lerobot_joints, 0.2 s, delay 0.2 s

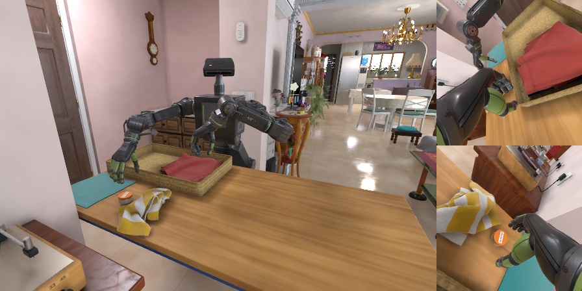R joints 80 20 -71 65 55 -68 35, 673 -104 903, -1 0 -100, 99 15 -1, 85, tips 15 -4 124, 21 97 126, 4 97 126, -13 97 121, -28 98 106. L joints 76 45 -54 95 98 -84 -34, 496 158 989, 8 2 -100, -18 98 1, 28, tips 15 -25 124, 21 -69 125, 4 -68 126, -13 -69 122, -27 -71 109. Torso joints 348. Base. Camera 1241 603 1295, -85 -43 -31, -45 89 -1
{"right_j1.pos": 80.0, "right_j2.pos": 20.4, "right_j3.pos": -71.4, "right_j4.pos": 64.5, "right_j5.pos": 54.8, "right_j6.pos": -68.5, "right_j7.pos": 34.7, "right_grip.pos": 89, "right_thumb_x.pos": 14.8, "right_thumb_y.pos": -3.5, "right_thumb_z.pos": 124.5, "right_index_x.pos": 20.8, "right_index_y.pos": 96.6, "right_index_z.pos": 125.5, "right_middle_x.pos": 3.9, "right_middle_y.pos": 96.9, "right_middle_z.pos": 125.6, "right_ring_x.pos": -12.6, "right_ring_y.pos": 97.5, "right_ring_z.pos": 121.4, "right_little_x.pos": -27.9, "right_little_y.pos": 97.7, "right_little_z.pos": 105.8, "left_j1.pos": 75.9, "left_j2.pos": 44.5, "left_j3.pos": -53.9, "left_j4.pos": 94.7, "left_j5.pos": 98.0, "left_j6.pos": -83.5, "left_j7.pos": -33.5, "left_grip.pos": 30, "left_thumb_x.pos": 15.1, "left_thumb_y.pos": -24.9, "left_thumb_z.pos": 124.3, "left_index_x.pos": 21.1, "left_index_y.pos": -68.8, "left_index_z.pos": 125.2, "left_middle_x.pos": 3.8, "left_middle_y.pos": -68.0, "left_middle_z.pos": 125.6, "left_ring_x.pos": -12.6, "left_ring_y.pos": -68.5, "left_ring_z.pos": 121.8, "left_little_x.pos": -27.3, "left_little_y.pos": -70.9, "left_little_z.pos": 109.3, "t1.pos": 347.6, "forward.pos": 0.0, "left.pos": 0.0, "turn_left.pos": 0.0}

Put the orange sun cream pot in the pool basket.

{"right_j1.pos": 78.7, "right_j2.pos": 14.5, "right_j3.pos": -71.8, "right_j4.pos": 51.6, "right_j5.pos": 52.4, "right_j6.pos": -63.0, "right_j7.pos": 33.4, "right_grip.pos": 88, "right_thumb_x.pos": 14.9, "right_thumb_y.pos": -3.4, "right_thumb_z.pos": 124.5, "right_index_x.pos": 20.8, "right_index_y.pos": 96.3, "right_index_z.pos": 125.4, "right_middle_x.pos": 4.0, "right_middle_y.pos": 96.7, "right_middle_z.pos": 125.4, "right_ring_x.pos": -12.6, "right_ring_y.pos": 97.6, "right_ring_z.pos": 121.2, "right_little_x.pos": -27.9, "right_little_y.pos": 97.8, "right_little_z.pos": 106.0, "left_j1.pos": 75.9, "left_j2.pos": 44.6, "left_j3.pos": -53.9, "left_j4.pos": 94.7, "left_j5.pos": 98.0, "left_j6.pos": -83.5, "left_j7.pos": -33.5, "left_grip.pos": 30, "left_thumb_x.pos": 14.4, "left_thumb_y.pos": -24.2, "left_thumb_z.pos": 124.5, "left_index_x.pos": 21.2, "left_index_y.pos": -68.8, "left_index_z.pos": 125.2, "left_middle_x.pos": 3.8, "left_middle_y.pos": -67.9, "left_middle_z.pos": 125.7, "left_ring_x.pos": -12.1, "left_ring_y.pos": -67.7, "left_ring_z.pos": 121.7, "left_little_x.pos": -27.6, "left_little_y.pos": -70.4, "left_little_z.pos": 108.9, "t1.pos": 347.6, "forward.pos": -0.1, "left.pos": 0.0, "turn_left.pos": 0.0}
